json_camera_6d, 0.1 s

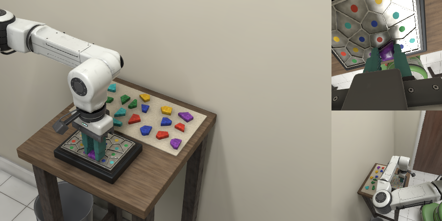R -182 104 1104, -5 77 63, 81 40 -43, 26. Base. Camera 836, 4 -78 -63
{"arm": {"position": [-0.182, 0.104, 1.104], "rotation": [0.584, -0.490, 0.647, 0.810, 0.399, -0.429], "gripper": 0.026}, "base": [0.000, 0.000, 0.000]}

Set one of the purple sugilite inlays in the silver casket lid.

{"arm": {"position": [-0.182, 0.105, 1.105], "rotation": [0.584, -0.491, 0.646, 0.811, 0.399, -0.429], "gripper": 0.042}, "base": [0.000, 0.000, 0.000]}
